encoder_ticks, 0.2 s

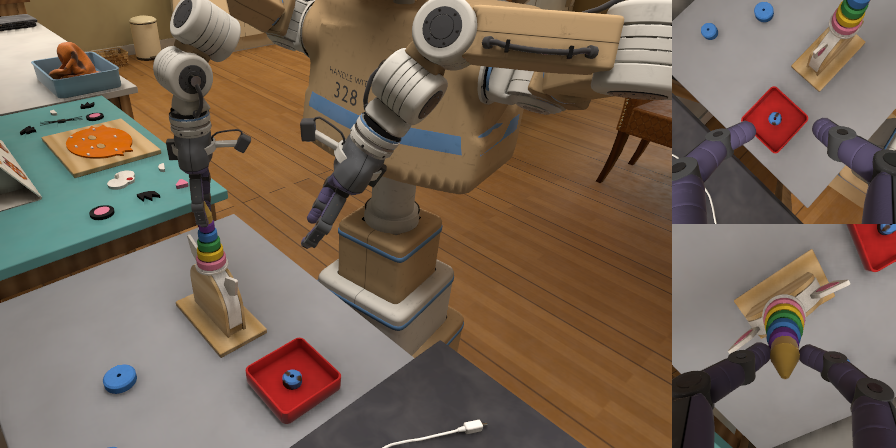R joints 121 -3 -122 74 -66 37 121, 440 -90 244, 0 0 -100, 69 73 -1, 20, tips 0 -18 146, 0 19 147. L joints 120 40 -101 117 -59 10 -150, 420 139 306, 29 -41 -87, -81 -58 1, 43, tips 0 30 146, 0 -30 146. Torso joints 484. Base. Camera 858 548 704, -64 -54 -55, -65 76 1
3424,2013,663,2895,1300,2470,3420,20,0,-18,146,0,19,147,3418,2498,897,3384,1380,2159,344,43,0,30,146,0,-30,146,484,0,0,2048

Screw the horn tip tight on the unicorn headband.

3424,2013,663,2895,1300,2470,3420,3,0,-8,142,0,3,140,3418,2498,897,3384,1380,2159,344,43,0,30,146,0,-31,146,484,0,0,2048
